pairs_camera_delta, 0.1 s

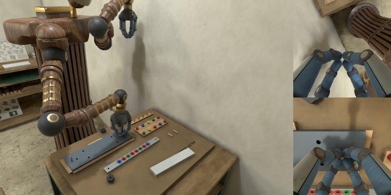R -169 240 1257, -5 89 46, 100 5 0, 7, tips 0 -14 179, 13 0 179, 0 13 179, -13 0 179. L -138 -457 1391, -5 88 46, -40 41 -82, 10, tips 0 15 179, 14 0 178, 0 -15 179, -14 1 178. Base. Camera 867, 4 -89 -46

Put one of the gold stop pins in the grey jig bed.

R: position x=-1 y=-6 z=-3 grip=+3 thumb thumb_x=+0 thumb_y=-2 thumb_z=-1 index index_x=+2 index_y=+0 index_z=-1 middle middle_x=+0 middle_y=+2 middle_z=-1 ring ring_x=-1 ring_y=+0 ring_z=+0 | L: position x=+0 y=+0 z=+0 rotation rx=-0.1 ry=+0.0 rz=+0.0 grip=-1 index index_x=+0 index_y=+0 index_z=+0 middle middle_x=+0 middle_y=+0 middle_z=+0 ring ring_x=+0 ring_y=+0 ring_z=+0 | base forward=+0 left=+0 turn_left=+0.0
